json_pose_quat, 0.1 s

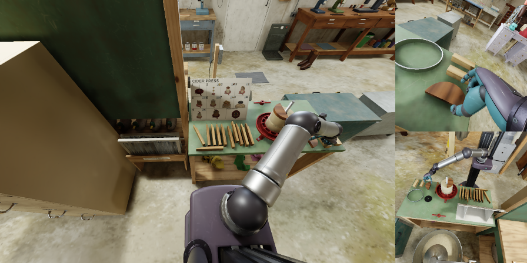R 460 -648 47, 26 1 -97, 0 -100 -1, 43, tips 15 7 124, 15 87 125, 6 43 74, -10 40 66, -21 39 60. Base. Camera 16 149 772, 59 -2 -81, -3 -100 0
{"arm": {"position": [0.460, -0.648, 0.047], "rotation": [0.003, -0.991, 0.001, -0.132], "gripper": 0.043, "thumb": [0.015, 0.007, 0.124], "index": [0.015, 0.087, 0.125], "middle": [0.006, 0.043, 0.074], "ring": [-0.010, 0.040, 0.066], "little": [-0.021, 0.039, 0.060]}, "base": [0.000, 0.000, 0.000]}

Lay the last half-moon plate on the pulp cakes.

{"arm": {"position": [0.460, -0.648, 0.022]}}
